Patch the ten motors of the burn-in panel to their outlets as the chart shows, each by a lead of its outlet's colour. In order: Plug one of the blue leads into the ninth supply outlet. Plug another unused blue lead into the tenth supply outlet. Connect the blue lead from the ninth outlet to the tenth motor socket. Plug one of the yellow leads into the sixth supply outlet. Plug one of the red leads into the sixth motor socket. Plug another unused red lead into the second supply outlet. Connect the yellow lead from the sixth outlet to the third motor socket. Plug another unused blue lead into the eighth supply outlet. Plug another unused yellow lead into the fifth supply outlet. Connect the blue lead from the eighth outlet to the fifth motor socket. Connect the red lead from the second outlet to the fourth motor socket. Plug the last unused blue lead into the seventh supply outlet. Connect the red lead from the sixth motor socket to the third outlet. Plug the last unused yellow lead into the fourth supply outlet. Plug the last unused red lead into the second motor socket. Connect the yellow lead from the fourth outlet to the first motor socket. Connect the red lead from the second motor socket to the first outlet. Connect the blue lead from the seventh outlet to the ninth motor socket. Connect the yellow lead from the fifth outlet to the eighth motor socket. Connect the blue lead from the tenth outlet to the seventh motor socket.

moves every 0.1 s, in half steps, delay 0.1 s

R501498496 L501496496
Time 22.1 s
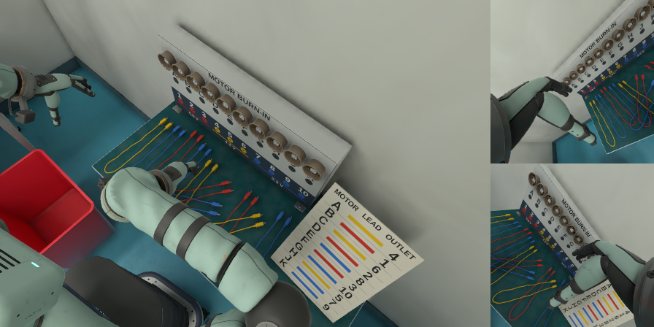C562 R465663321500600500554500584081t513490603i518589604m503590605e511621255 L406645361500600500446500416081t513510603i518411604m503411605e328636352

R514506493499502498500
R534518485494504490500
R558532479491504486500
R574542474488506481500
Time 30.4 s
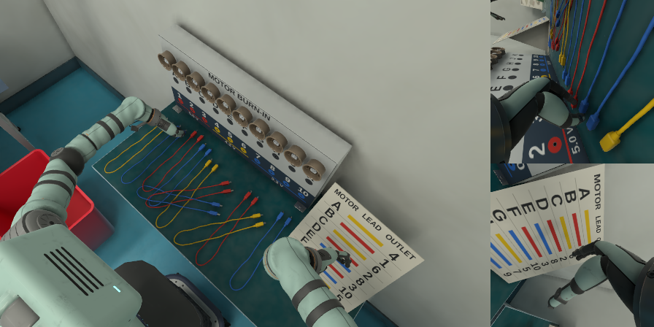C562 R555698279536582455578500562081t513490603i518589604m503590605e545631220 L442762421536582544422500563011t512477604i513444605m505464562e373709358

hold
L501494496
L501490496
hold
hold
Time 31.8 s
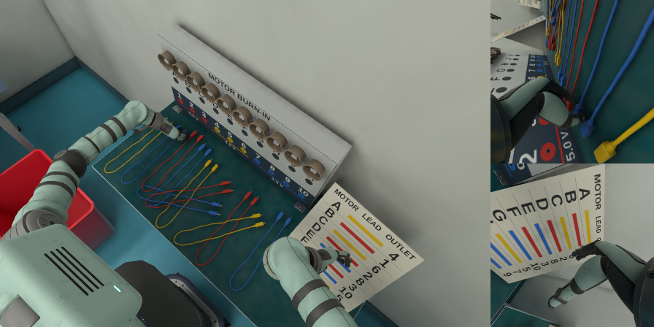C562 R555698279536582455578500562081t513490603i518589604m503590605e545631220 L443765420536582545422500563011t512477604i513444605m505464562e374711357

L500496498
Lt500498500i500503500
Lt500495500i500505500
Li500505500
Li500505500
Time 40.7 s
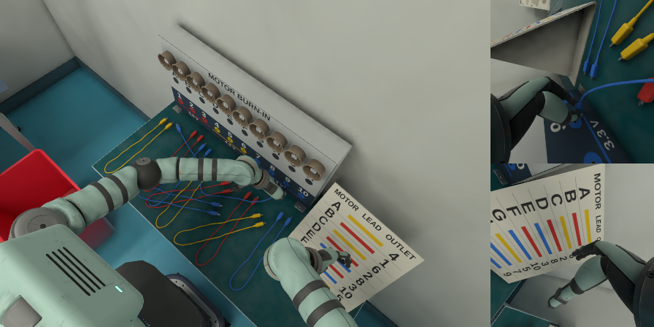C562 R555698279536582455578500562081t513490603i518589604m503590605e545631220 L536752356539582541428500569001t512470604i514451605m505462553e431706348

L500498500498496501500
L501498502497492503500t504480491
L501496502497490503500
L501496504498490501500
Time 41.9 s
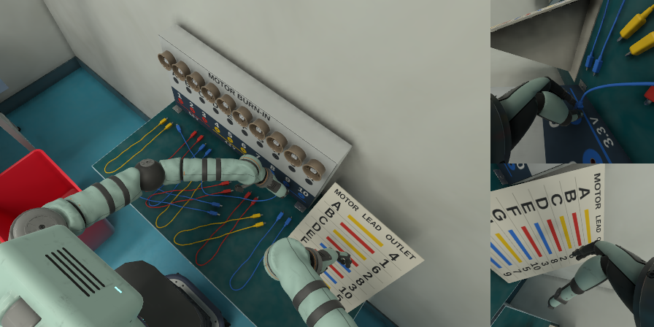C562 R555698279536582455578500562081t513490603i518589604m503590605e545631220 L538752358535584541423500564001t514471604i514451605m505462553e435704346

hold
hold
L497496503
L497494503
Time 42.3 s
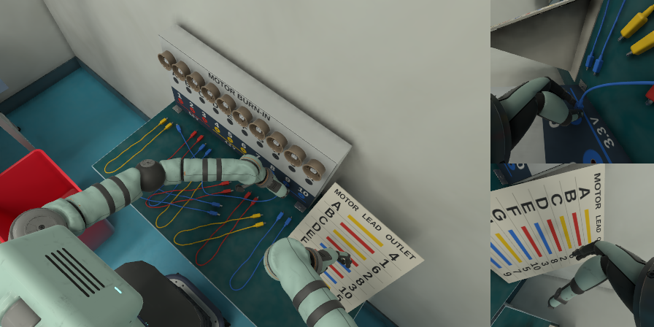C562 R555698279536582455578500562081t513490603i518589604m503590605e545631220 L538753358535584541423500564001t514471604i514451605m505462553e435704346

L497494503
hold
L497496503
hold
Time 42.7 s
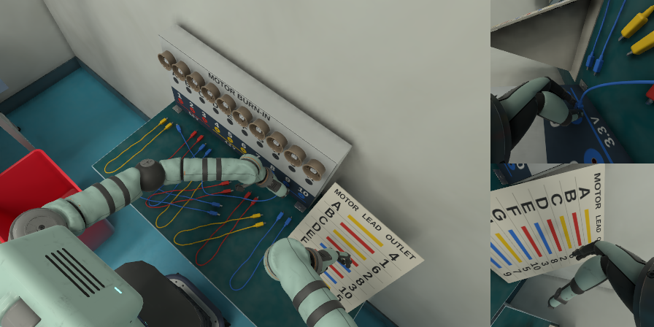C562 R555698279536582455578500562081t513490603i518589604m503590605e545631220 L538752358535584541423500564001t514471604i514451605m505462553e435704347

hold
L496496507t503475488i505526486
L498496510t503474488i505527485
L499498512
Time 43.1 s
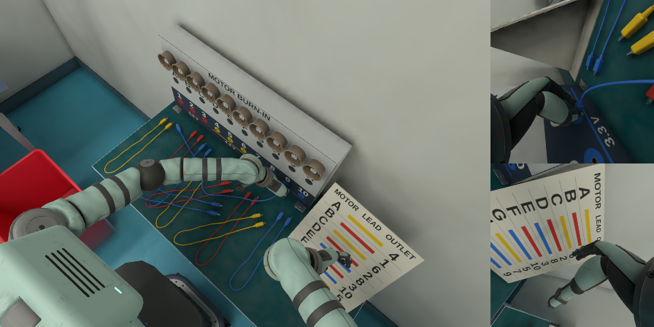C562 R555698279536582455578500562081t513490603i518589604m503590605e545631220 L538752358535584541423500564001t514470604i514451605m505462553e435704347

L499498514
hold
hold
hold
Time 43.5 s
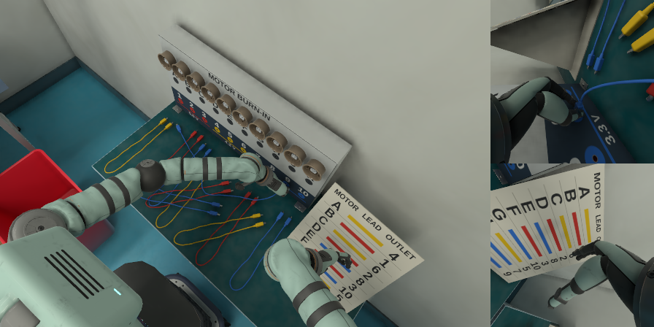C562 R555698279536582455578500562081t513490603i518589604m503590605e545631220 L538752359535584541424500565001t514471604i514452605m505462553e435704346

L495500505t503476489i505525487
L490500498
L487498495t502477490i504524488
L485496492t504478491i505523489
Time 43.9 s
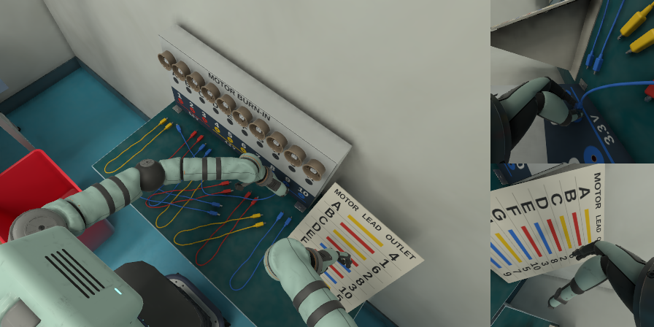C562 R555698279536582455578500562081t513490603i518589604m503590605e545631220 L538752359535584541424500564001t513471604i513452605m505462553e434704347

L488494491
Li504522490
hold
hold
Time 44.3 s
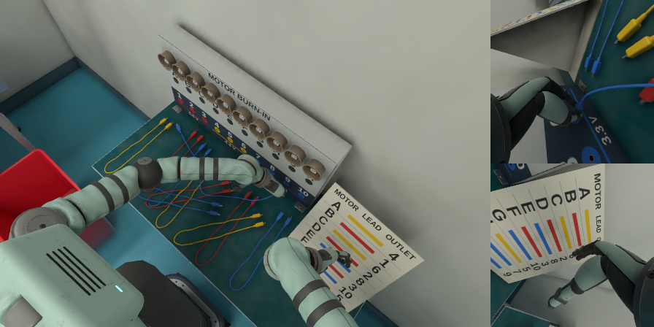C562 R555698279536582455578500562081t513490603i518589604m503590605e545631220 L536752358535584542423500564001t512471604i513452605m505462553e432705348

Lt505478491i504521490
hold
Lt504479491
L501498496498500501500
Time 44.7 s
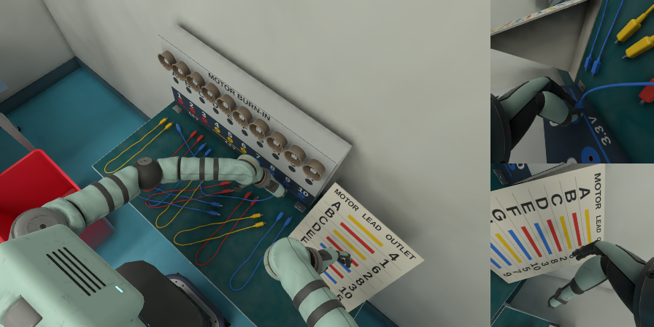C562 R555698279536582455578500562081t513490603i518589604m503590605e545631220 L536752358535584542423500564001t513471604i514452605m505462553e432705348

L506500493497502503500
L505498497
L502496500
L501496502
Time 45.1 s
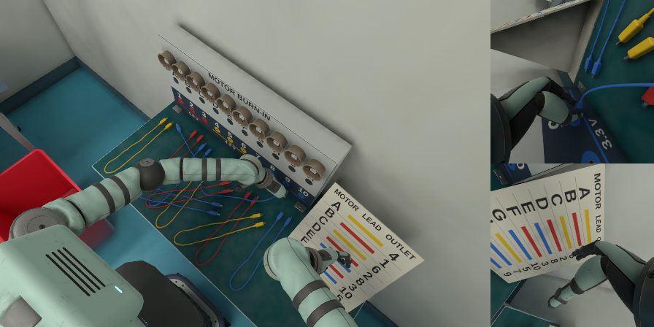C562 R555698279536582455578500562081t513490603i518589604m503590605e545631220 L537753357534585540424499565001t513471604i514452605m505462553e435704347

L501496504
L501494504
L503496507
hold
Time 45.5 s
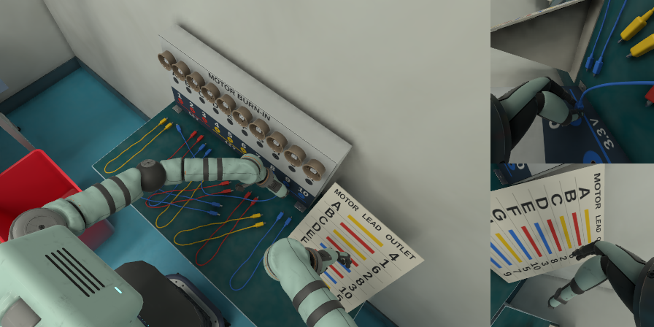C562 R555698279536582455578500562081t513490603i518589604m503590605e545631220 L538752358534585540424500565001t515471604i514452605m505462553e436704346

hold
hold
L494500501
L489500495
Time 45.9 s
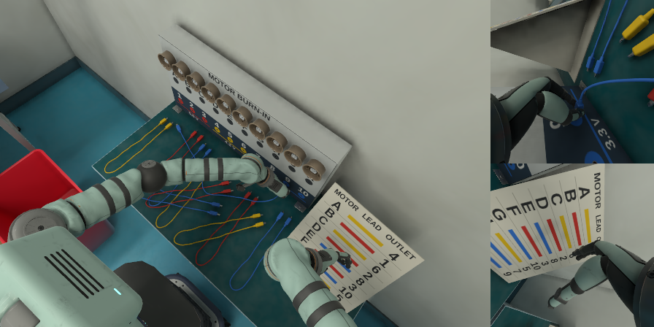C562 R555698279536582455578500562081t513490603i518589604m503590605e545631220 L539752358534585540424500565001t516471604i514452605m505462553e436704346

L486498490t499479492
L486494489
L490494489
hold
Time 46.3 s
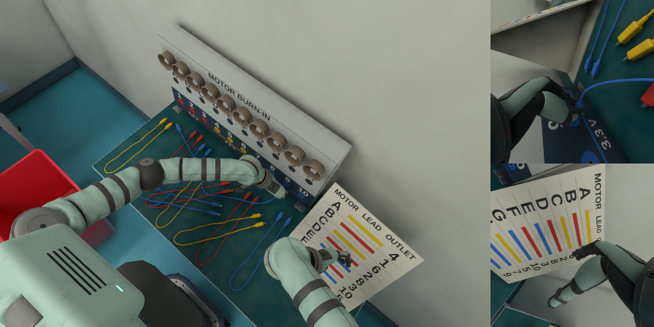C562 R555698279536582455578500562081t513490603i518589604m503590605e545631220 L537753356534585540424499565001t514471604i514452605m505462553e433705347

hold
L498498500498500500500
hold
hold
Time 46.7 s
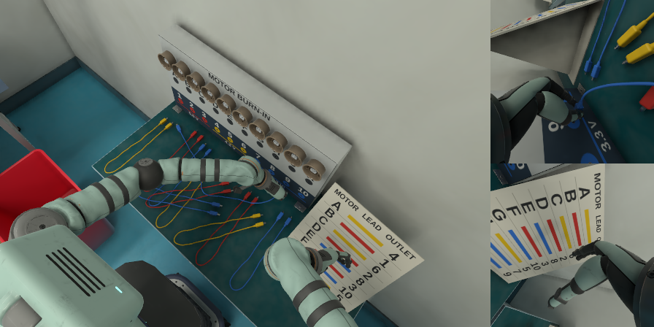C562 R555698279536582455578500562081t513490603i518589604m503590605e545631220 L537753356534585540424500565001t513471604i514452605m505462553e433705347

hold
L496496499
L498494501502500499500
L499492506505500497500t503479491
L501494506
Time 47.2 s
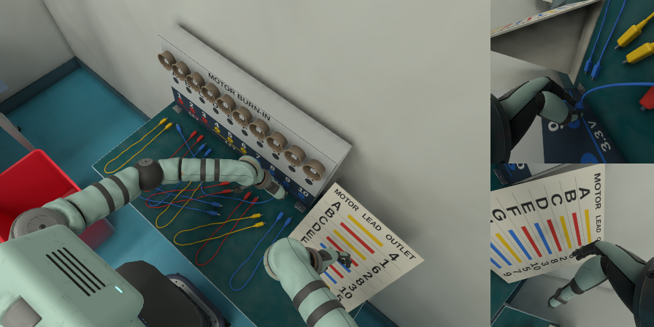C562 R555698279536582455578500562081t513490603i518589604m503590605e545631220 L537752356534585540424500565001t513471604i514452605m505462553e433705347

L499496504
L500496502500502498500
L501496504
L501496504500500500500
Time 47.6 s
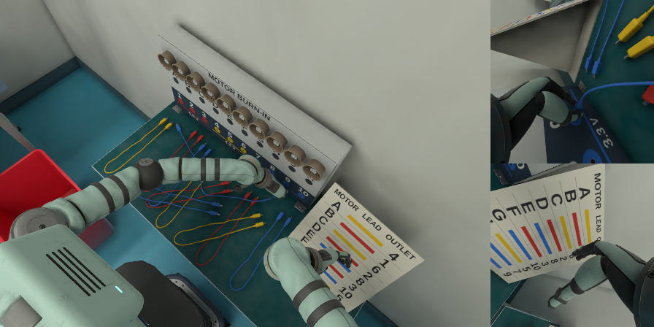C562 R555698279536582455578500562081t513490603i518589604m503590605e545631220 L537752357536584541424500565001t513471604i514452605m505462553e433705347

L501494504
L501496502
hold
L500496502
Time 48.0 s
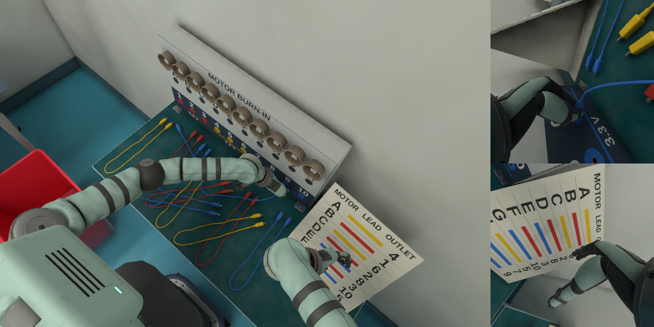C562 R555698279536582455578500562081t513490603i518589604m503590605e545631220 L538752358535584541424500566001t514471604i514452605m505462553e435704347

hold
hold
hold
L499498504t502474488i505525487
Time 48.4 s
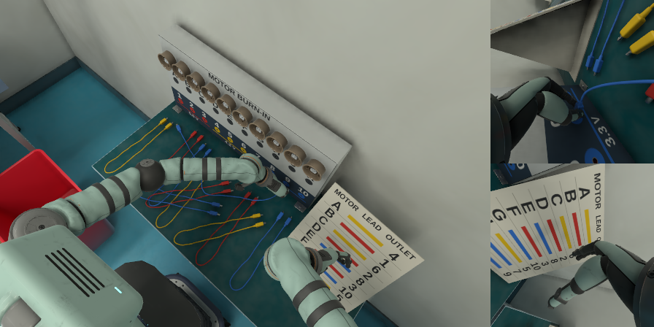C562 R555698279536582455578500562081t513490603i518589604m503590605e545631220 L538752358535584541424500565001t514471604i514452605m505462553e435704347

L500498508t502473487i505526486
L500496510
L500498510
L500498510i506527485
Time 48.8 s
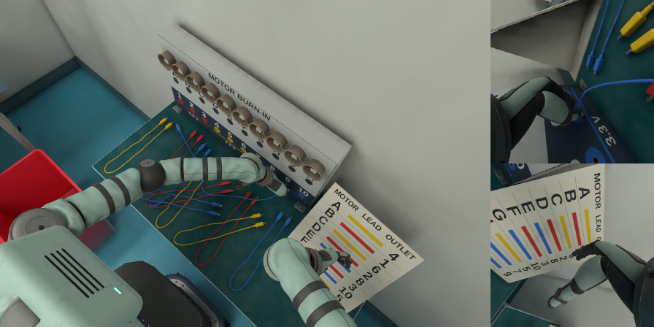C562 R555698279536582455578500562081t513490603i518589604m503590605e545631220 L538752359536584541425500566001t514471604i513452605m505462553e435704346

hold
hold
hold
hold
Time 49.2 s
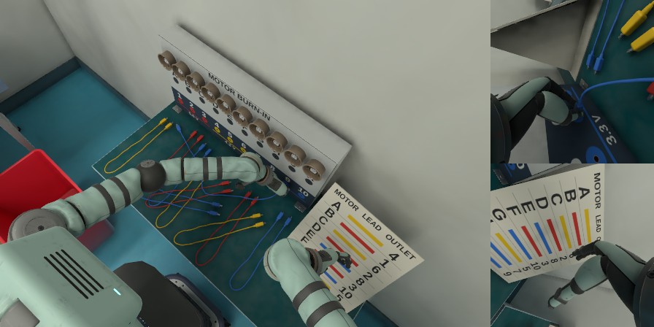C562 R555698279536582455578500562081t513490603i518589604m503590605e545631220 L539752359536584541425500566001t515470604i513452605m505462553e436704346

L498500508
hold
L496500509
hold
L498500510
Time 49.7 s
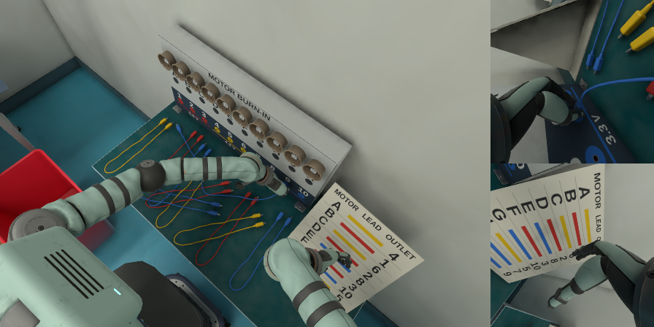C562 R555698279536582455578500562081t513490603i518589604m503590605e545631220 L538752359536584541425500566001t514470604i513451605m505462553e436704346

hold
hold
hold
L493500504t501475488
L488500499t500476489i505525487
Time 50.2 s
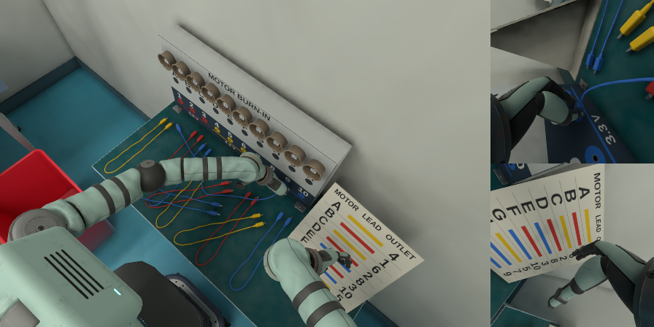C562 R555698279536582455578500562081t513490603i518589604m503590605e545631220 L538752359536584541425500566001t514470604i513451605m505462553e436704346

L487498495t501477490i505524488
L486496490t504478490
L488496491i505523489
Lt505479491
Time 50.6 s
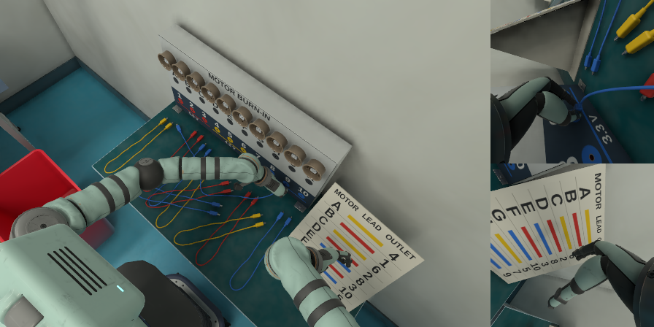C562 R555698280535582455578500562081t513490603i518589604m503590605e545631220 L537752358535584541424500565001t510470604i513452605m505462553e433705348

hold
hold
Lt505479491i504522490
hold
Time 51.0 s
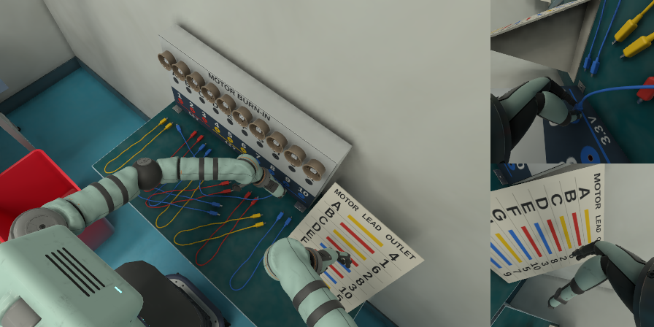C562 R555698279536582455578500562081t513490603i518589604m503590605e545631220 L536752358535584541424500565001t510471604i513452605m505462553e432705348

hold
Lt505479491
L497496497500498500500
L497496495500494500500
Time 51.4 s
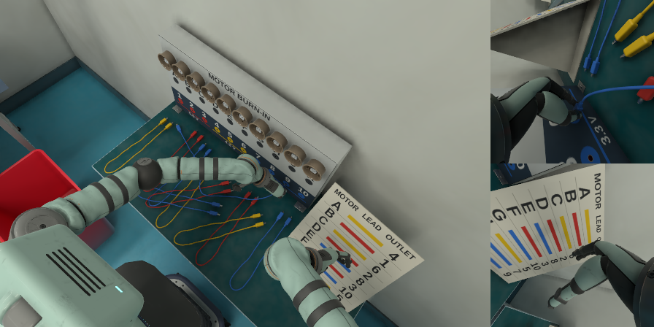C562 R555698279536582455578500562081t513490603i518589604m503590605e545631220 L536752358535584541424500565001t511471604i514452606m505462553e432705348

L499496494498492501500
L500496492498490501500
L498496491498490501500
L497496493498492501500t506479491
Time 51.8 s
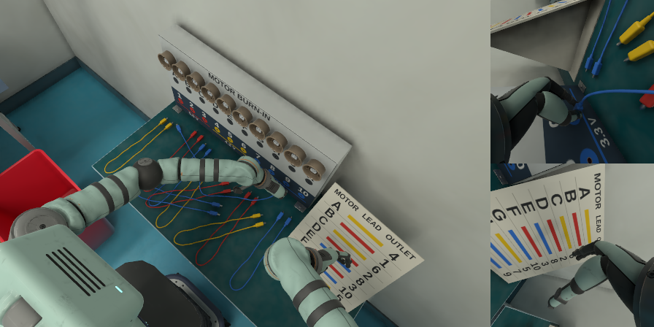C562 R555698279536582455578500562081t513490603i518589604m503590605e545631220 L536752357532585542421500561001t511471604i514452606m505462553e433705348

L497496493500492502500
hold
hold
L500496502500502500500
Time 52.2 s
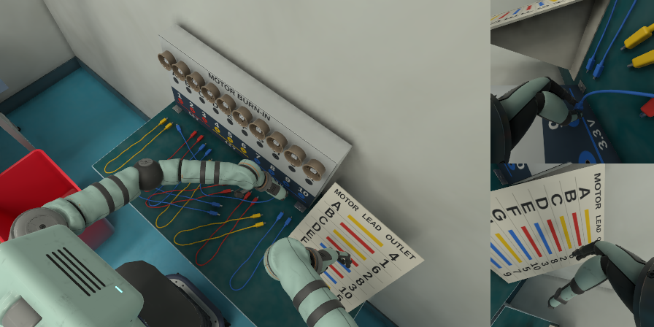C562 R555698279536582455578500562081t513490603i518589604m503590605e545631220 L536752356529585543418499557001t512471604i514451606m505462553e433705347

L501496504500506500500
L499496506500506500500
L499494504498506500500
L501496504
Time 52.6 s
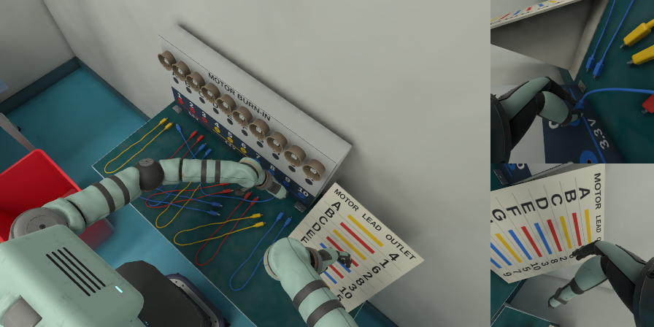C562 R555698279536582455578500562081t513490603i518589604m503590605e545631220 L537752357530586542419499559001t513471604i514451606m505462553e434705347

L503496505
L503496505
L503496505
hold
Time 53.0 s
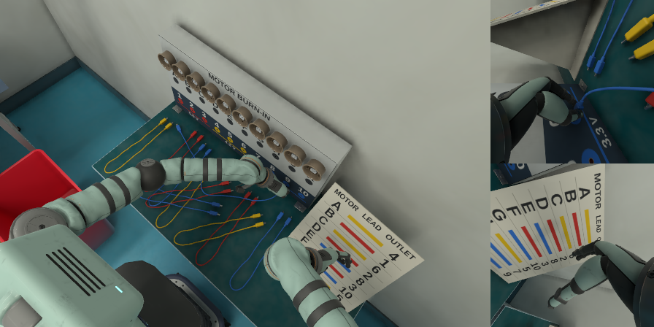C562 R555698279536582455578500562081t513490603i518589604m503590605e545631220 L538752358531586541420500561001t513471604i514451606m505462553e435704346

hold
hold
L499498506t504475488i504526486
L498498510t504474487i505527485
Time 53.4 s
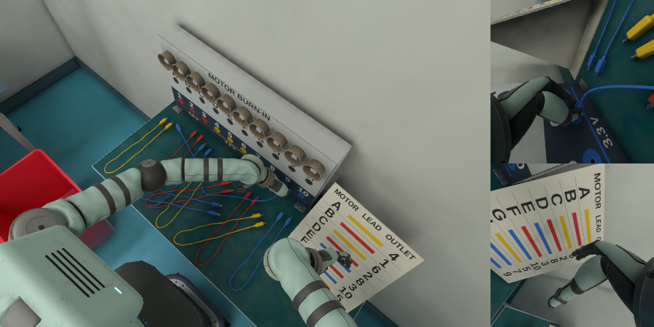C562 R555698279536582455578500562081t513490603i518589604m503590605e545631220 L538752358531586541420500560001t514471604i514451606m505462553e436704346

L498496510
L499498512
hold
hold
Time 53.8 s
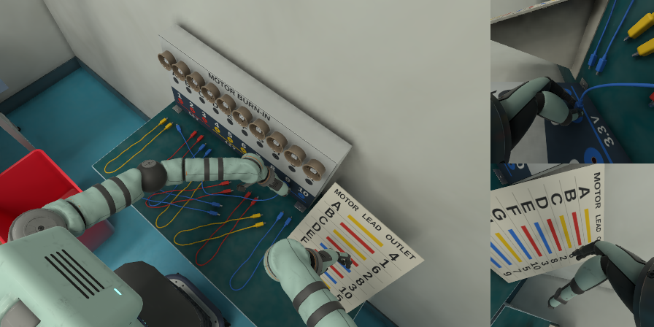C562 R555698279536582455578500562081t513490603i518589604m503590605e545631220 L539752359531586541421500561000t515470604i513451606m505462553e437703346

L496500509502498500500
hold
Lt502476488
hold
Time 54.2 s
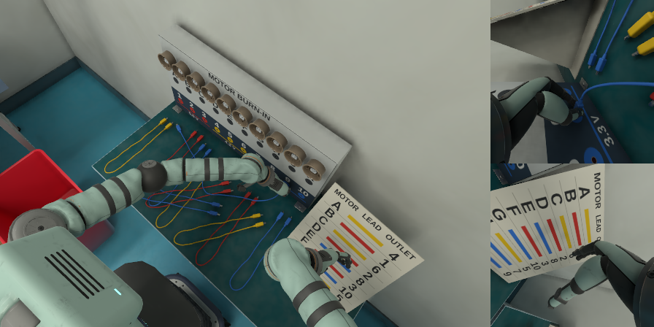C562 R555698279536582455578500562081t513490603i518589604m503590605e545631220 L539752359531586541421500561000t516470603i513451606m505462553e437703346

hold
L495498511
L495498513
L493500513
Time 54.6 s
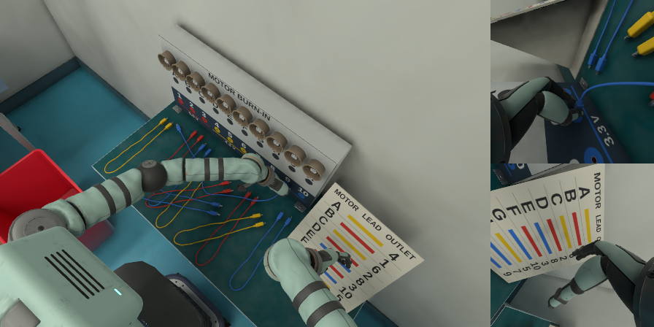C562 R555698279536582455578500562081t513490603i518589604m503590605e545631220 L539752359531586541421500561000t515470603i513451606m505462553e437703346

L493500513t501476489
L495500513
hold
hold
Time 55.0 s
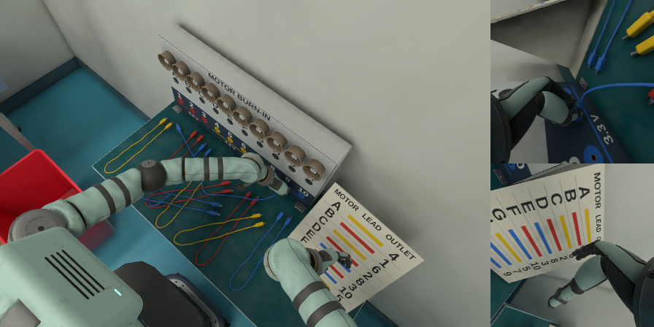C562 R555698279536582455578500562081t513490603i518589604m503590605e545631220 L538752359531586541421500561001t514470604i513451605m505462553e436703346

hold
L492500506
L487500501t503477490i505526487
L484500496t504478490i505525487e488498509
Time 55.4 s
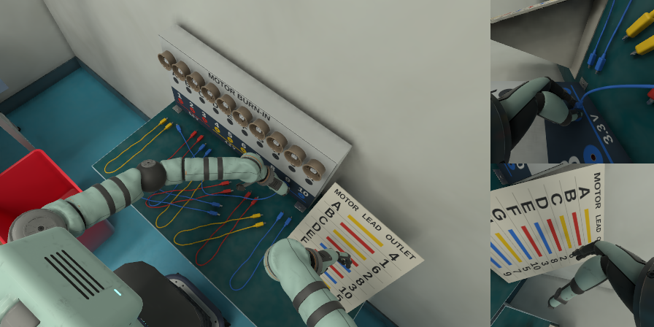C562 R555698279536582455578500562081t513490603i518589604m503590605e545631220 L538752359531586541421500561001t513470604i513451605m505462553e436704346

L483498492t505479491i505524488
hold
Lt507479491i504523489
hold
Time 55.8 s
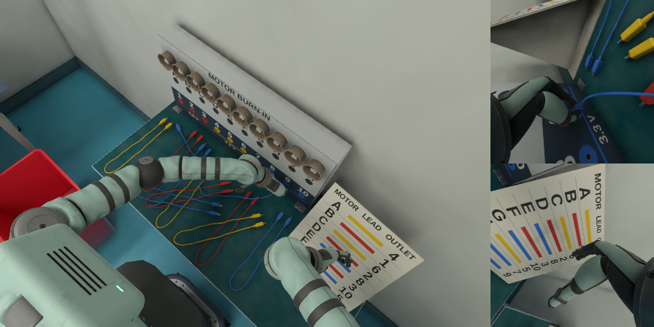C562 R555698279536582455578500562081t513490603i518589604m503590605e545631220 L536752358531586541420499560001t511471604i513451605m505462553e433704348

hold
hold
L496496499t504480491
Li503522489
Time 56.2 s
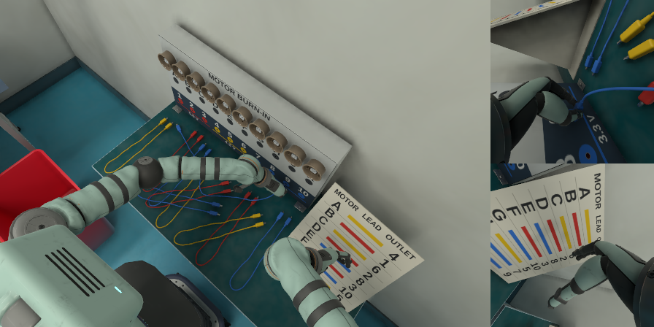C562 R555698279536582455578500562081t513490603i518589604m503590605e545631220 L536752358530586541420499560001t513471604i515451605m505462553e433704348

hold
hold
hold
hold
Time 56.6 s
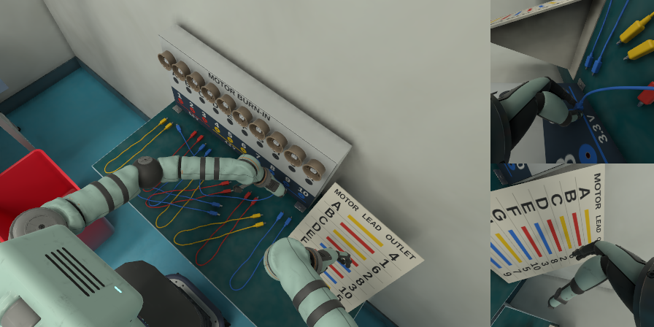C562 R555698279536582455578500562081t513490603i518589604m503590605e545631220 L536752358530586541420499560001t513471604i514452605m505462553e433704348

hold
hold
L504496493500498498500
L509496490500496498500
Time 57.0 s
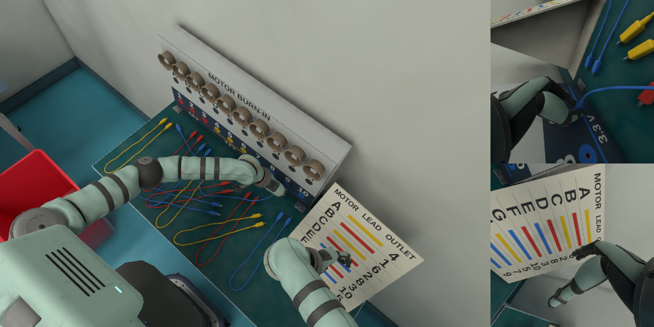C562 R555698279536582455578500562081t513490603i518589604m503590605e545631220 L536752358530586542420499560001t513471604i514452605m505462553e433704348

hold
L500496498500498500500
L501498502
L501498504
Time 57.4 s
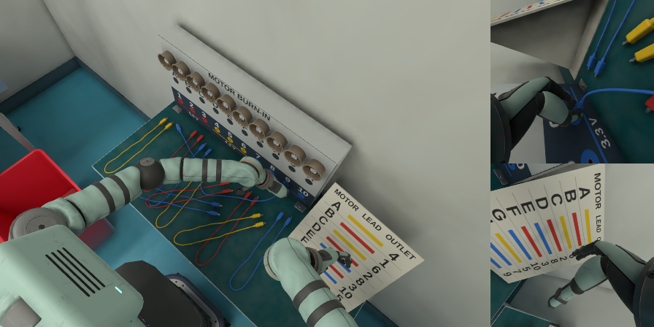C562 R555698279536582455578500562081t513490603i518589604m503590605e545631220 L538752357530586542419500558001t513471604i514452605m505462553e434704347

L501496504
L501496504
hold
hold
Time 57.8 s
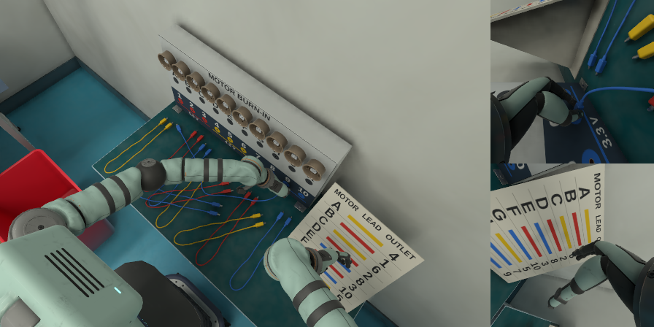C562 R555698279536582455578500562081t513490603i518589604m503590605e545631220 L538752358530586542419500558001t514471604i514452605m505462553e436703346

hold
L497496503
L497496505
hold
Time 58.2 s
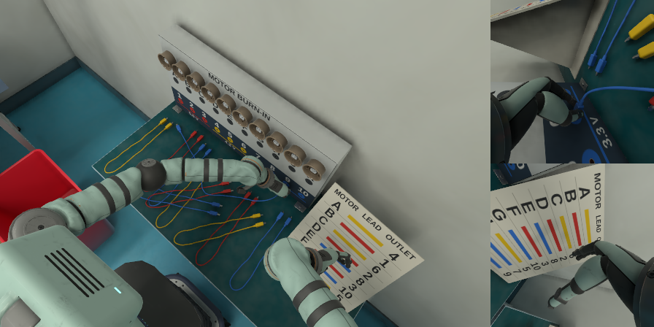C562 R555698279536582455578500562081t513490603i518589604m503590605e545631220 L538752358530586542419500558001t514471604i514452605m505462553e436703346

L497496505
hold
hold
hold
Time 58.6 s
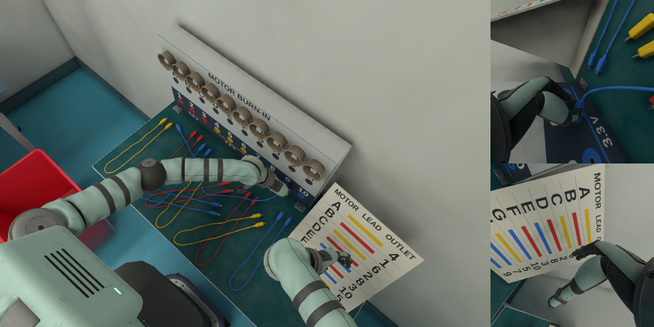C562 R555698279536582455578500562081t513490603i518589604m503590605e545631220 L538752358530586542419500559001t514471604i514452605m505462553e436703346

L492496498
L487496493
L486498490
L486496489
